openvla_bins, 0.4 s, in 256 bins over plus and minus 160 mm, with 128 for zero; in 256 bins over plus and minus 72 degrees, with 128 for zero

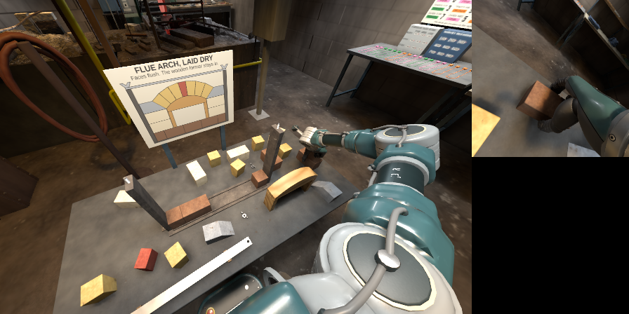R 398 0 849, 0 66 75, 88 -36 32, 63, tips 15 7 125, 24 88 126, 7 82 126, -10 40 66, -22 39 59. Base. Camera 684, 0 -66 -75

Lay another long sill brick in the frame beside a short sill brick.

128 129 128 128 128 128 148 128 131 128 128 125 128 128 128 128 128 128 128 128 128 128 128 128 128
